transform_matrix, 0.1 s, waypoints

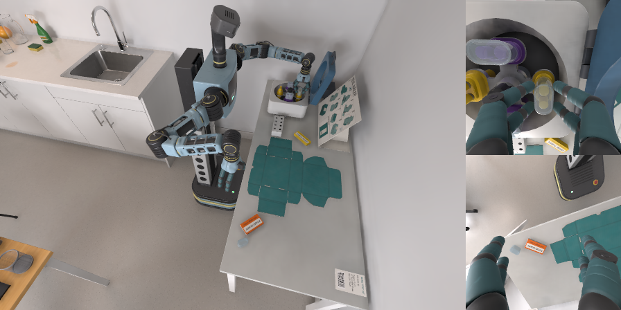R 218 -471 272, 0 0 -100, 34 94 0, 112, tips 19 -66 131, 19 66 131, -19 66 131, -19 -66 131. L 498 391 140, 0 0 -100, 100 -2 0, 26, tips 19 22 129, 19 -20 130, -19 -21 130, -19 22 130. Base. Camera 344 -982 1094, -14 60 -79, 98 22 -1
right matrix: -0.939 0.344 0.002 0.218 0.344 0.939 0.000 -0.471 -0.002 0.000 -1.000 0.272; gripper: 0.112; thumb: 0.019 -0.066 0.131; index: 0.019 0.066 0.131; middle: -0.019 0.066 0.131; ring: -0.019 -0.066 0.131
left matrix: 0.018 1.000 0.005 0.498 1.000 -0.018 0.004 0.391 0.004 0.005 -1.000 0.140; gripper: 0.026; thumb: 0.019 0.022 0.129; index: 0.019 -0.020 0.130; middle: -0.019 -0.021 0.130; ring: -0.019 0.022 0.130
base: 0.000 0.000 0.000

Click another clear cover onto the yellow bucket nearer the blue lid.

right matrix: -0.941 0.339 0.004 0.219 0.339 0.941 0.002 -0.471 -0.004 0.003 -1.000 0.271
left matrix: 0.013 1.000 -0.003 0.498 1.000 -0.013 -0.001 0.391 -0.001 -0.003 -1.000 0.140; gripper: 0.030; thumb: 0.019 0.023 0.130; index: 0.019 -0.024 0.130; middle: -0.019 -0.025 0.130; ring: -0.019 0.025 0.130
